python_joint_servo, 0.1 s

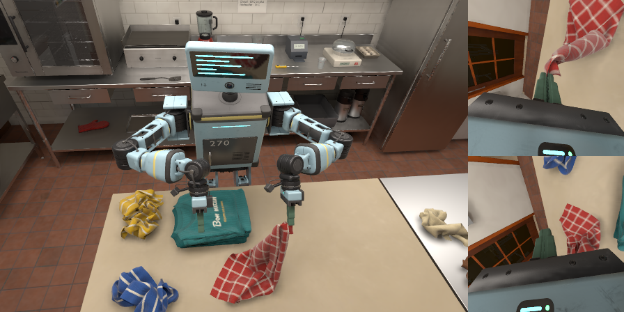R joints 113 35 -86 99 67 -83 -25, 588 -156 1152, 57 0 -82, -82 0 -57, 0. L joints 110 36 -81 100 -114 85 -29, 588 165 1150, 56 -1 -83, -83 2 -56, 2. Torso joints 489. Base. Camera 1166 -133 2004, -74 11 -67, 12 99 3
right.servo_j([1.978, 0.606, -1.501, 1.729, 1.177, -1.448, -0.435])
right.gripper.move(0.000)
left.servo_j([1.914, 0.637, -1.421, 1.739, -1.991, 1.475, -0.502])
left.gripper.move(0.002)
torso.move(0.489)
base.move(0.000, 0.000, 0.000)

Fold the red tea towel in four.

right.servo_j([1.977, 0.604, -1.501, 1.727, 1.177, -1.448, -0.435])
right.gripper.move(0.004)
left.servo_j([1.914, 0.638, -1.421, 1.739, -1.992, 1.473, -0.502])
left.gripper.move(0.000)
base.move(-0.001, 0.011, 0.000)
